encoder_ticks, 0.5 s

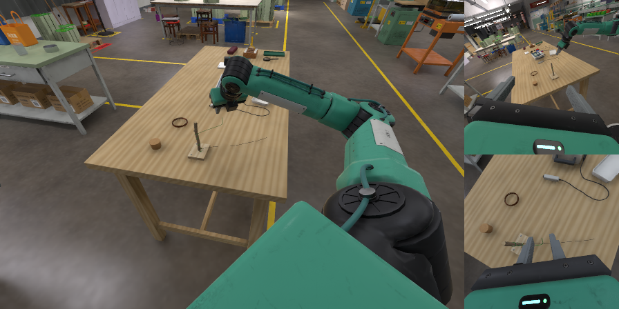R joints 54 69 -44 114 54 -86 -125, 613 -455 195, 55 -20 -81, -34 -94 0, 33. L joints 47 36 -17 125 -94 67 -31, 535 105 372, 37 -90 -25, -87 -24 -42, 110. Torso joints 604. Camera 116 -56 579, 54 -48 -69, -66 -75 0
2667,2835,1553,3340,2660,1067,630,33,2582,2457,1856,3466,981,2811,1695,110,604

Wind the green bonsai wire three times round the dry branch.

2731,2856,1594,3413,2734,961,651,33,2583,2457,1855,3465,980,2811,1695,110,604
